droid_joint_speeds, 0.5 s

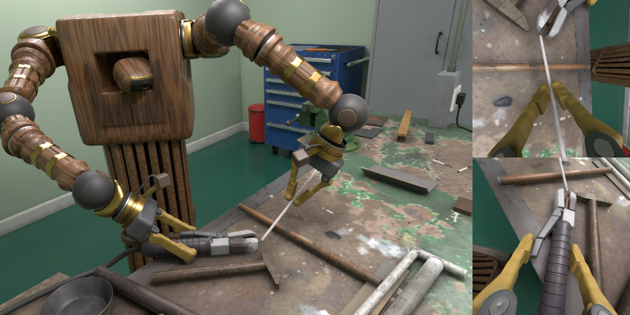R joints 72 0 80 52 127 38 -66, 521 162 872, -3 75 -66, 100 4 0, 57. L joints 104 3 -47 75 66 -80 80, 469 396 926, -13 -43 -89, -55 -72 42, 4. Torso joints 456. Camera 1095 242 1304, -91 5 -40, 7 100 -5

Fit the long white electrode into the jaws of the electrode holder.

[0.00, 0.00, 0.00, 0.00, 0.00, 0.00, 0.00, 0.51, -0.05, 0.25, 0.10, -0.30, 0.06, -0.28, 0.32, 1.00, 0.000]
